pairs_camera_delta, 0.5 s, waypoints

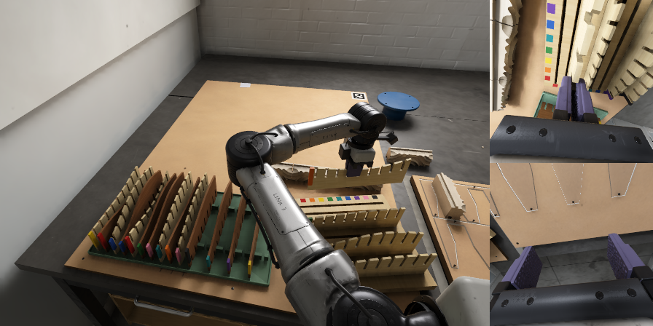R 807 178 614, 1 77 64, 98 12 -16, 94. L 317 23 826, 6 77 64, 6 64 -77, 6. Camera 756, -1 -77 -64

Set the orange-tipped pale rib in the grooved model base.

R: position x=+0 y=+0 z=+0 | L: position x=+1 y=+72 z=+60 grip=-6
